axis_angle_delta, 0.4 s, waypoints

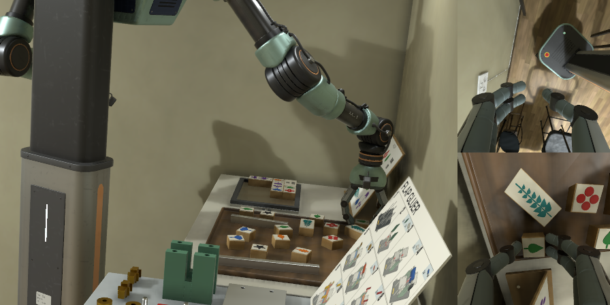R 359 -568 30, 0 0 -100, -32 95 0, 37, tips 0 -27 146, 12 26 146, -12 26 147. L 220 229 118, 0 0 -100, -82 -58 0, 25, tips 0 22 145, 12 -21 146, -12 -21 146. Base. Camera -1356 -1098 560, 86 47 -21, 49 -87 9

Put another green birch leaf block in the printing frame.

right position: 0.0 0.0 0.4; gripper: 1.6; thumb: 0.0 1.7 -0.5; index: 0.0 -1.3 -0.3; middle: 0.0 -1.3 -0.3
left position: 0.0 0.0 0.0; rotation: -0.01 -0.02 1.00 0.8; gripper: 2.6; thumb: 0.0 0.0 0.0; index: 0.0 0.0 0.0; middle: 0.0 0.0 0.0
base: 0.0 0.0 0.0
